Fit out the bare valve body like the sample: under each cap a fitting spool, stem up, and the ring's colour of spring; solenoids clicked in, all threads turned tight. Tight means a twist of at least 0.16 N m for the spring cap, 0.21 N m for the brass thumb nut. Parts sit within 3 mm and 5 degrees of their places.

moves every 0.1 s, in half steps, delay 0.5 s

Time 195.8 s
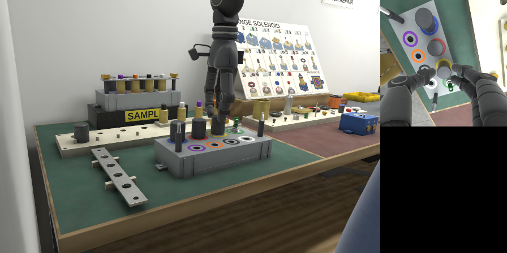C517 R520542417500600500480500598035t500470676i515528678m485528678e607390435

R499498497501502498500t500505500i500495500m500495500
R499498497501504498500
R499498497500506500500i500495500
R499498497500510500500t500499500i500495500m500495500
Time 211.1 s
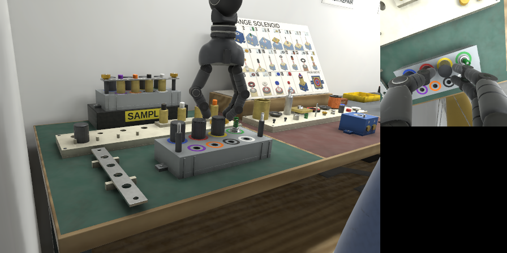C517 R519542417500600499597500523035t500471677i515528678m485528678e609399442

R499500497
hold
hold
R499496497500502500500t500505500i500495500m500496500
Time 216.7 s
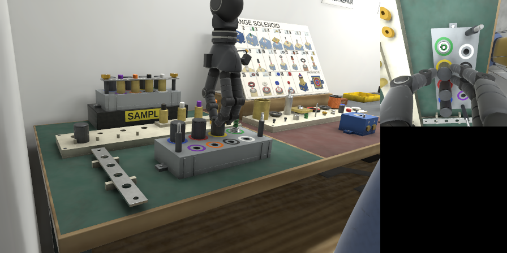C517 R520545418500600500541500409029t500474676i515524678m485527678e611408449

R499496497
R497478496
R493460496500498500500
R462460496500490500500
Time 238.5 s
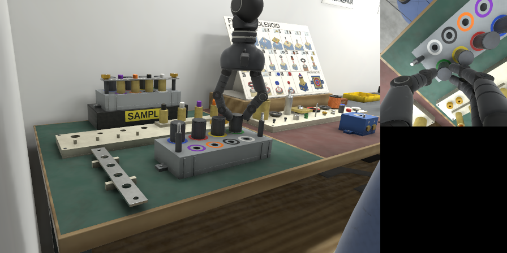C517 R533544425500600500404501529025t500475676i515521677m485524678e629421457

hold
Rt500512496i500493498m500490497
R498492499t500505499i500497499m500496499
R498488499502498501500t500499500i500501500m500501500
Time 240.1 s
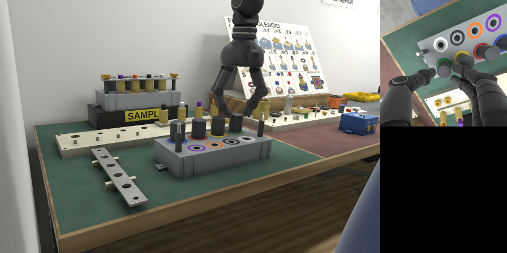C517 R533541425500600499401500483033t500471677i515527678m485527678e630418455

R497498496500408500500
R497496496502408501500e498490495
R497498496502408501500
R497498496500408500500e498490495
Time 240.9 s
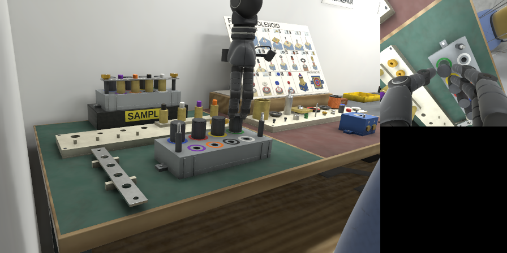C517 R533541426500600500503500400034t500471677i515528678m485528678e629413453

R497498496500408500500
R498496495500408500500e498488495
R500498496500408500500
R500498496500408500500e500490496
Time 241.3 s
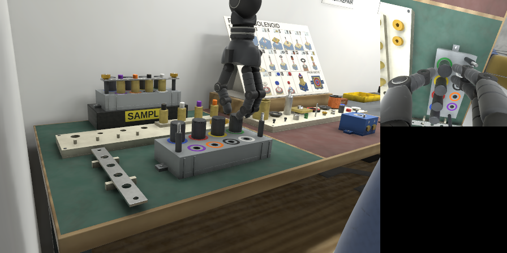C517 R532542425500600499568499426034t500471677i515528678m485528678e628410451

R499498497499408502500
R499496497499408502500e502488492
R502498496502408501500
R500496496502408501500
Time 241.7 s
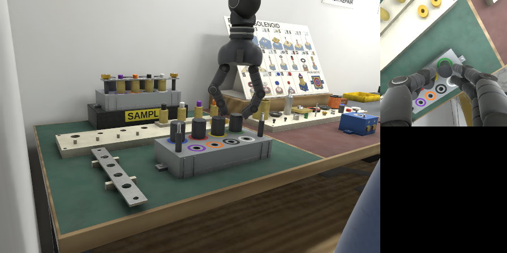C517 R532541425501600499599499489034t500471677i515528678m485528678e626407449

R500496496500406500500e497488492
R502498496500406500500
R502500496500408500500e497490492
R501502498500410500500
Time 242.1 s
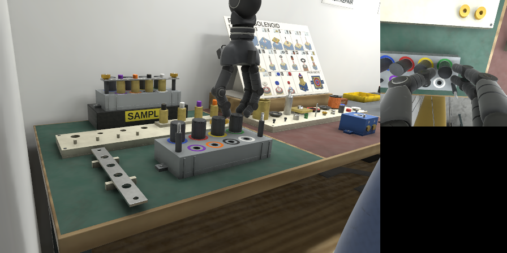C517 R532542425500600499582500557034t500471677i515528678m485528678e626404447

R501504498500418500500
R501508498500432500500e495496497
R499506497500460500500
hold
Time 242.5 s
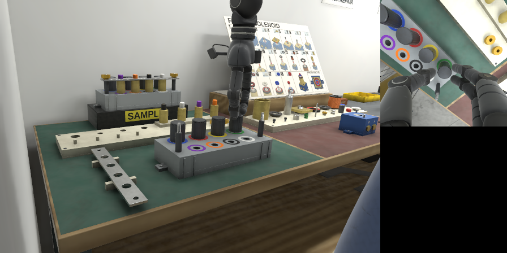C517 R532542425500600499525501597034t500471677i515528678m485528678e625401445

R500498496500498500500
hold
hold
R499496497500502500500t500503500i500498500m500497500
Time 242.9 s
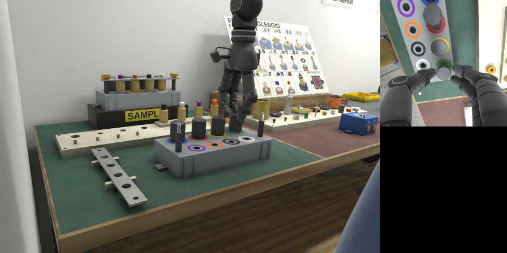C517 R533543425500600499469501595034t500471677i515528678m485528678e623399444

R499496497500504500500t500505500i500496500m500495500
R499498497501506498500t500505500
R499498497501510498500t500501500i500496500m500495500
R499498497500520500500t500499500i500496501m500500499
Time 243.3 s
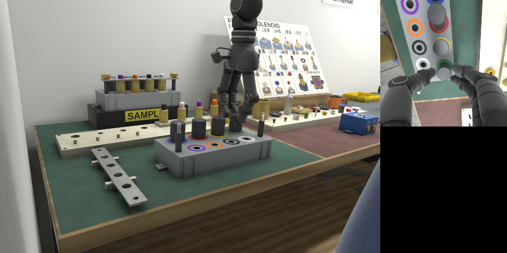C517 R533544425500600499466501594034t500471677i515528678m485528678e623398443

R499498497500532500500
R499498497502556501500t500502499i500501500m500498499
R497498496502580501500t500508498i500497499m500494499e506516510
R497498496500592500500t500513496i500493497m500490498
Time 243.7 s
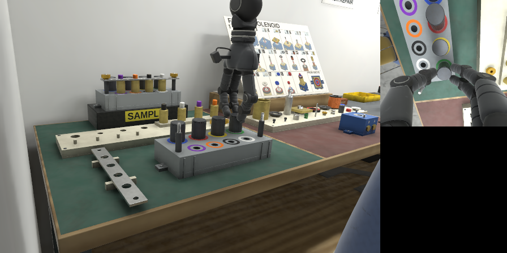C517 R533543425501600499470501595028t500474677i515524678m485525678e623398443

R497498496500594500500t500515495i500489496m500486496e504520513
R496500498500594500500i500489496
R496498498500592500500i500489496m500486496e505518512
R497498496500594500500
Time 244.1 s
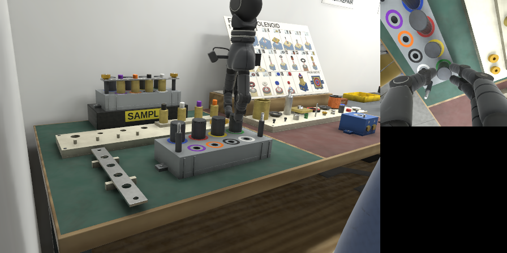C517 R532543425500600500504500600028t500473677i515523678m485525678e624400445

R497498496500594500500e505518512
R497498496500594500500
R497498496500594500500e508518511
R497498496500594500500
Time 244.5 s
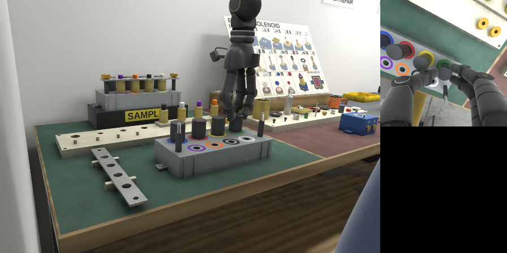C517 R532543425500600499569500572024t500476676i515522678m485525678e624404447

R497498496502592501500
R497498496502594501500e508518511
R497498494500594500500
R497498494500594500500e506518510
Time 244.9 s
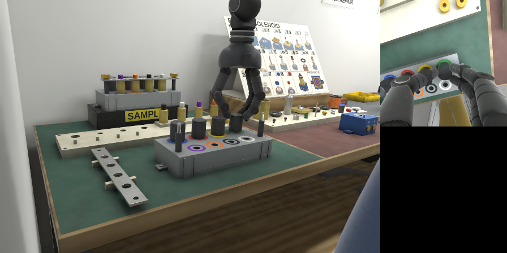C517 R532543426500600499600500508024t500477676i515522678m485525678e625407449

R496498495500594500500
R496498495500594500500e508516511
R496498495500592500500
R496498495502594501500e509516509
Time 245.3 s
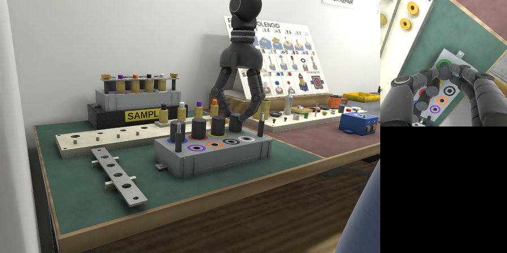C517 R533544426500600500580499440024t500476676i515522678m485525678e627410451

R496498495502594501500
R496498495500592500500e511516510
R496498498500594500500i500491497
R496498498502594501500e507516508
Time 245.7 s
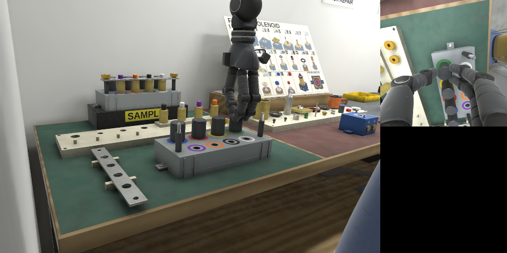C517 R533544426501600499521499402024t500476676i515522678m485524678e628413452

R496498498502594501500
R496498498500594500500e505516507
R496498498500594500500
R496498498500594500500e505516507
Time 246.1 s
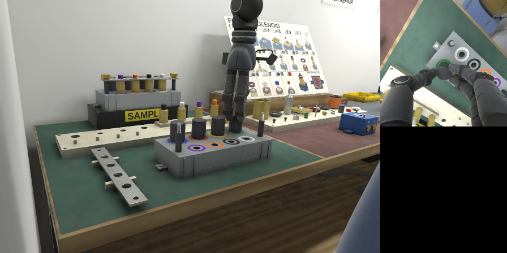C517 R533544425501600499451499413024t500476676i515521677m485523678e629416454

R496498498502594501500
R496498498502594501500e503514506
R496498498500594500500
R496498498500592500500e503516506
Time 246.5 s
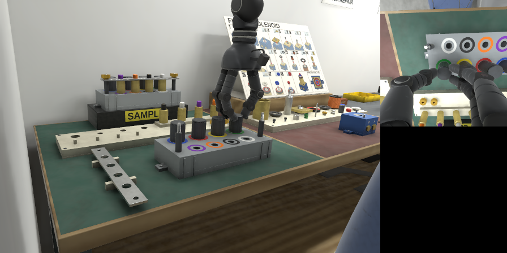C517 R534544425501600499406500467024t500475676i515521677m485523678e629419455

R496498498500562500500
R498498499500522500500
Ri500493498m500487495
hold
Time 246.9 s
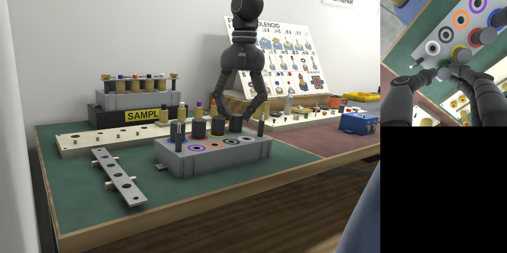C517 R533544425500600500407500537024t500475676i515521677m485523678e629421457

Rt500512496i500494498m500489496
R498494499t500505499i500497500m500495499
R498490499t500499500i500501500m500501500
R498486499502480501500t500498500i500502500m500502500
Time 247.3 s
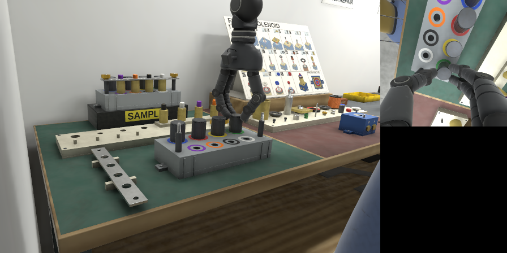C517 R533544425500600499427501568024t500475676i515521677m485523678e629423457

R500484500502456501500t500498499i500503499m500503500e509488496
R501490498500432500500t500498499i500503499m500504500e507488495
R501496498500414500500i500504500e505492496
R501498498500408500500t500499500i500504501
R499496497500408500500e502492496
R498498499500406500500i500502501
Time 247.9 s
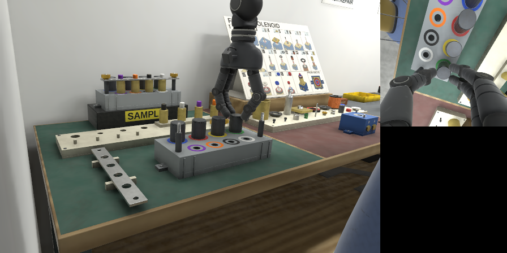C517 R533543425500600500423500564027t500473677i515521678m485524678e630422457

R498498499500406500500e500492496
R500498500500406500500i500501500
R498496499500408500500e500490496
R497498496500408500500
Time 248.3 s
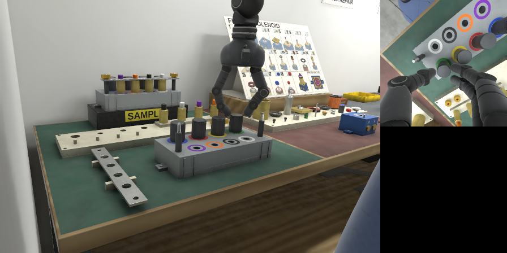C517 R533541425500600499400500509033t500471676i515525677m485527678e630420456

R497498496500406500500e498490495
R499498497500406500500
R497496496502406501500e498490495
R497498496502406501500
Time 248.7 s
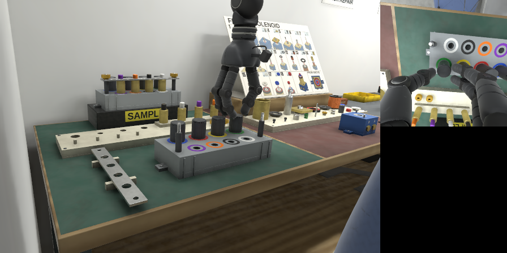C517 R533542426500600499420499440034t500471676i515527678m485528678e630417455

R496498498500406500500e497490494
R496498498500406500500
R497496496500406500500e498490495
R498498495500406500500
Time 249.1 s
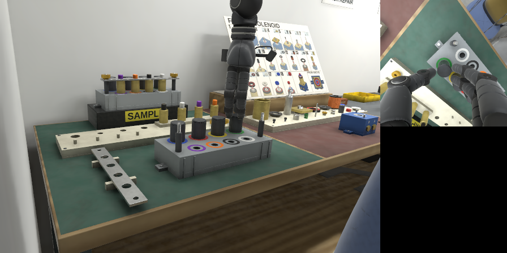C517 R533542426500600499479499402034t500471676i515528678m485528678e629414453

R497498496500406500500e498488495
R497498496500408500500
R498496495502408501500e499488493
R500498496502406501500
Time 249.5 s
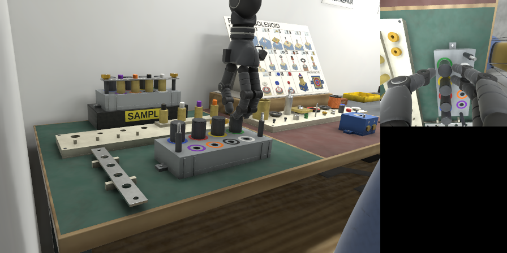C517 R532542426500600499550499413034t500471676i515528678m485528678e628411451

R500498496500406500500e499488493
R499500497500406500500
R499502497500406500500e498492495
R500510496500416500500
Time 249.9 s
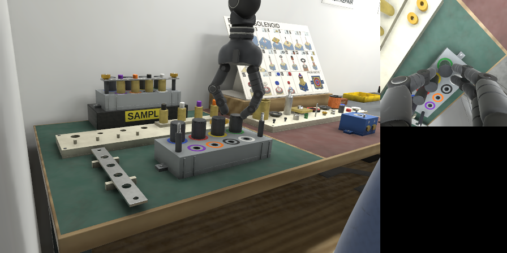C517 R532541425500600499595499468034t500471676i515528678m485528678e626408450

R500512496500428500500e496500500
R500510496500454500500t500498501e497500501
R499502497500484500500
R499498497
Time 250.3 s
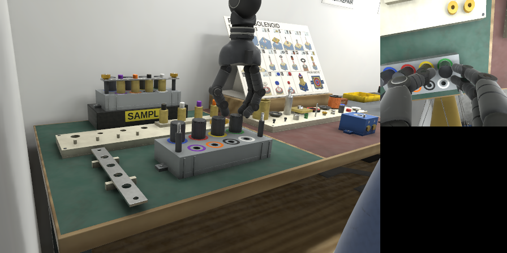C517 R532542425500600500592500539034t500471676i515528678m485528678e625405448

hold
Rt500503500i500498500m500501500
R499498497500502500500t500505500i500495500
R499498497500504500500t500505500
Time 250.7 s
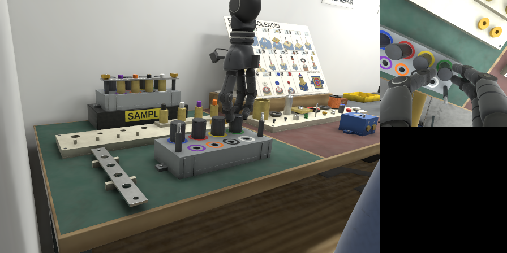C517 R532544425500600500560500580034t500471676i515528678m485528678e624404447

R499498497500506500500t500505500i500495500
R499496497500508500500t500505500i500499500
R499496497500516500500t500504499i500497499m500497500
R499498497500526500500t500508497i500493498m500493499
R499498497500552500500t500511496i500490497m500491498
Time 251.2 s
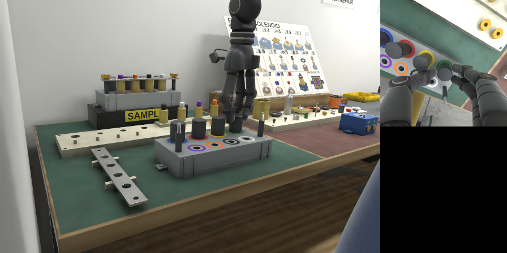C517 R532544425500600500560500580032t500472677i515526678m485528678e624404447

R499498497500580500500t500512495i500489496m500491497e504514509
R499498497501590498500t500514495i500487496m500490497
R499496497501594498500t500515493i500486495m500488496
R500496496500596500500t500518493i500484495m500486496e510518512
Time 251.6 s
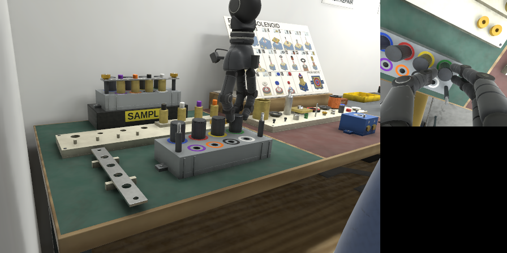C517 R532544425500600499566501575028t500476677i515524678m485529678e624404447

R500496496500596500500t500518492i500484494
R498496495500596500500e508518511
R498496495500594500500
R499494493502592501500e509518509
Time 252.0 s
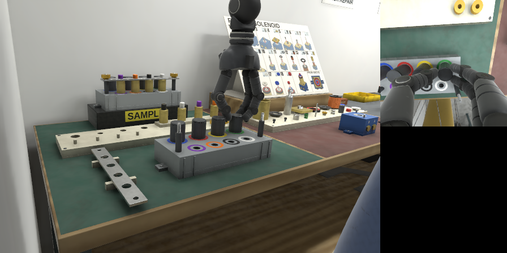C517 R532545425500600499595500531025t500477676i515523678m485527678e624407449

R497496492502578501500
R495496493500554500500
R495494493500540500500e503506504
R495494493500536500500e505504503
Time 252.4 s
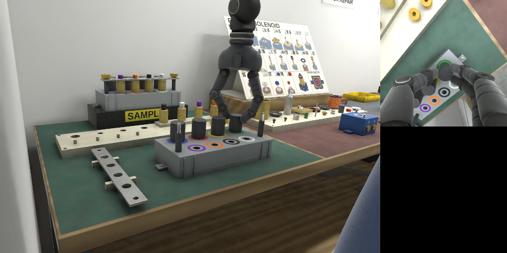C517 R532545426500600499591499459024t500478676i515523678m485526677e626410451

R495494493500536500500e506508505
R495494493499536502500e507506504
R495494493499530502500e507506504
R494494495500520500500
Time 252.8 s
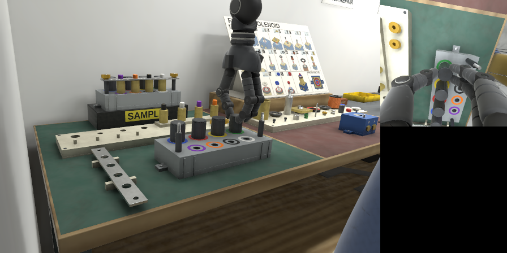C517 R533545426500600500554499416024t500477676i515522678m485526677e627413453

R499498497500500500500
hold
hold
hold
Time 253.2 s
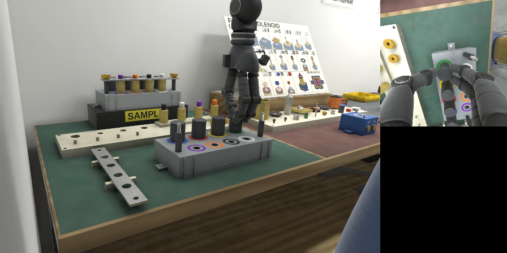C517 R533545426500600499529499404024t500477676i515522678m485525677e627413453

hold
hold
R497498496500504500500
R497498496500508500500
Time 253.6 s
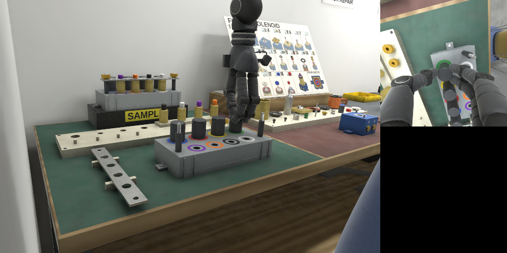C517 R533545426500600499524499403024t500477676i515522677m485525677e628414453

R497498496500508500500
R498498495502508501500
hold
R497498496500502500500
hold
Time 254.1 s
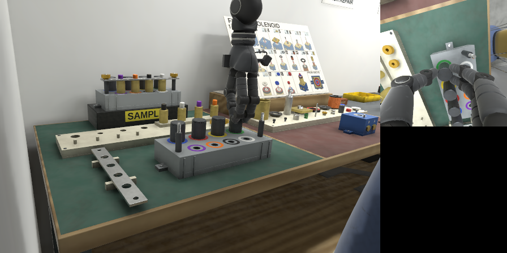C517 R533545426501600499522499402024t500477676i515522677m485525677e628414453

hold
R499498497
hold
hold
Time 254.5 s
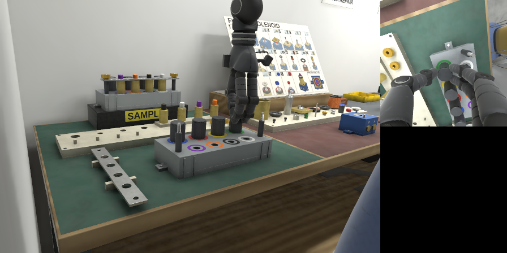C517 R533545426500600499518499402024t500477676i515522677m485526677e628414453

hold
R499498497500500500500
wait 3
Rt500513495i500490497m500491497
Rt500504499i500497499m500497499
R497498496t500499500i500501500m500501500
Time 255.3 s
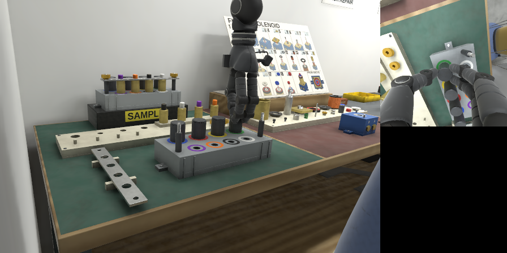C517 R533545426500600499519499402024t500477676i515522677m485526677e628415453

Rt500498500i500502500m500502500
Rt500497500i500503500m500503500
hold
Rt500498500i500502500
Rm500499500
R500492496m500498500
R500474496
R497456501t500499500i500502500m500499500
R491456518500502500500t500498500
R480466539i500502500m500501500
R464478569501502498500e488496498
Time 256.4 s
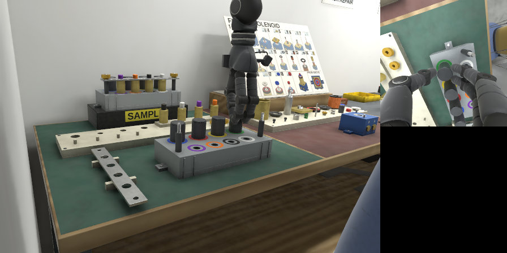C517 R533545426500600499518499402033t500472676i515526678m485529678e628415453

R451488594e473500500
R447496603502502501500e469508504
R449500604502504501500e465514507
R449502604502504501500e456518507
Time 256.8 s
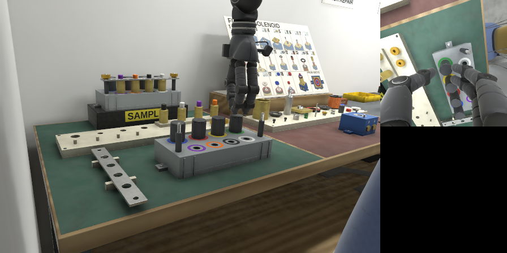C517 R532538428500600499517499402034t500471676i515527678m485528677e631411452

R449506600e452520507
R456514585504502502500e451524508
R466522566504504502500e461526509
R482526536
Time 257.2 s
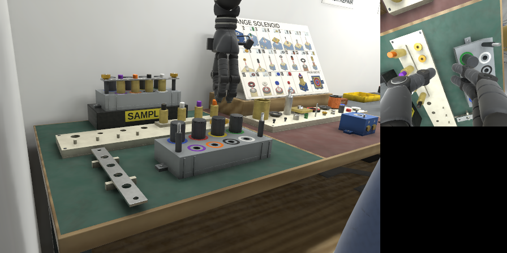C517 R523535447500600499516498401036t500470676i515528678m485529678e625411452

R494524512
hold
R500502496
hold
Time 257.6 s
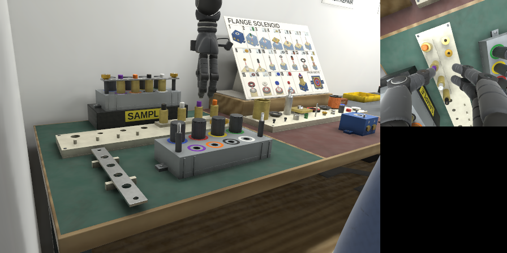C517 R513537470500600498514498401036t500470676i515528678m485529678e615415453

hold
hold
R499510497t500502500i500498500m500498500
R499524497t500504499i500497499
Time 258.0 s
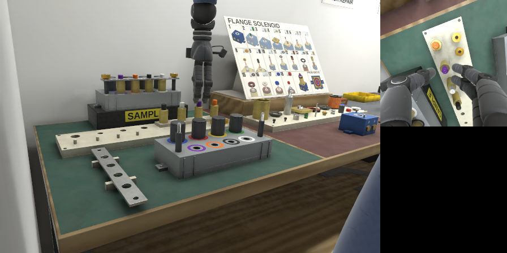C517 R511542475500600499513499401036t500470676i515528678m485529678e612418454

R499532497t500502500i500498500
R500530496t500505499i500496499m500497499
R500520496t500511497i500491498m500492498
R499510497t500501500i500499500m500499500
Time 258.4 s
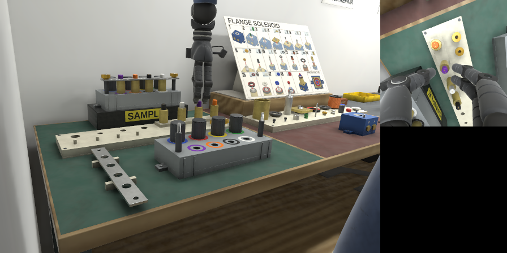C517 R511543475500600499513499401036t500470676i515528678m485529678e612418454

R499504497t500496501i500503501m500502501
Rt500493503m500504502
Rt500496501
hold
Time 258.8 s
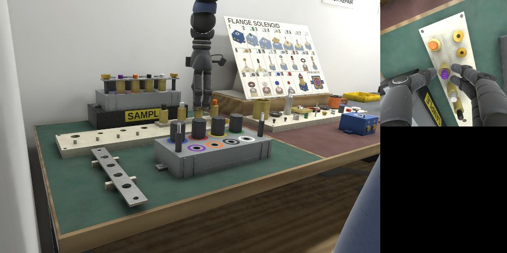C517 R511550475500600499513499401028t500474676i515525677m485526677e611422456

hold
Rt500505500i500496500m500495500
hold
Ri500496500m500495500
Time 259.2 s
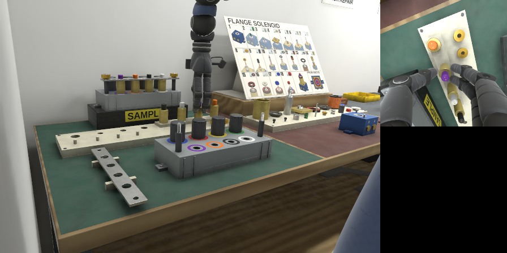C517 R511551475500600499513500401031t500472677i515526678m485526678e611423456

Rt500505500i500496500m500495500
Rt500505500i500496500m500495500
Rt500505500i500495500m500494500
Rt500506498i500496499m500495498
Rt500518492i500487495m500486494
Rt500529485i500478490m500477489
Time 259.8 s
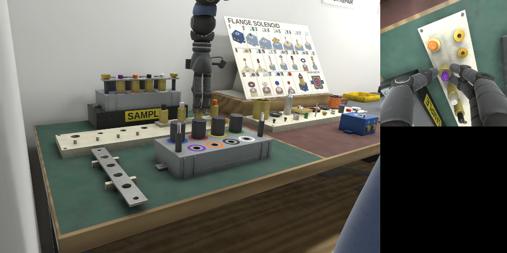C517 R511551475500600499513500401023t500477677i515523678m485522678e611423456

Rt500531483i500475489m500476489
Rt500531484i500474489m500475489
hold
hold
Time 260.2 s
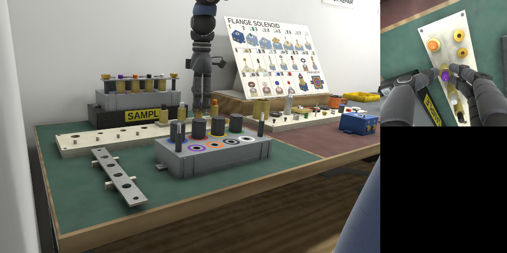C517 R511551475500600499513499401018t500479677i515521678m485519679e611423456

hold
hold
hold
R499482497
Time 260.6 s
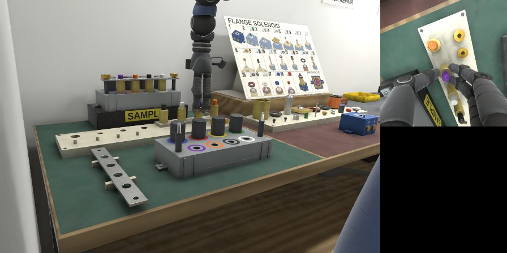C517 R511551475500600499513500401014t500482676i515520678m485517677e611424456

R499458497
R499428493e502462483
R499398488501500498500
R499402463
R496430426
R494464398498500499500e500478487
R491484383e491486491
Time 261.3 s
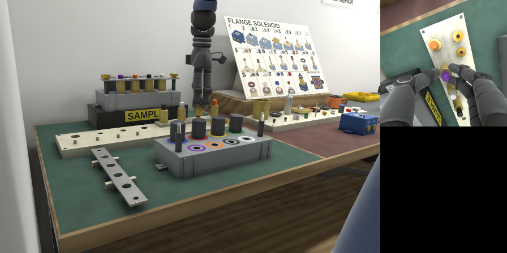C517 R511545475500600499513499401014t500482676i515520678m485517677e612422456

R491494374e485492494
R492498372496500498500e482496495
R492498372e476498494
R493496370e471498494
